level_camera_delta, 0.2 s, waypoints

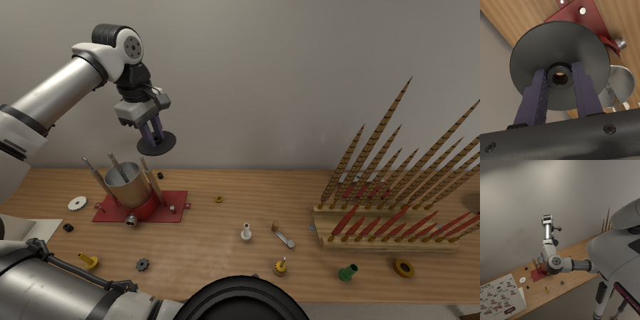R -228 330 415, 0 100 0, -35 0 -94, 26. Base. Camera 617, 0 70 71, 100 0 0

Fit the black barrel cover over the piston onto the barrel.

R447478496499524500475
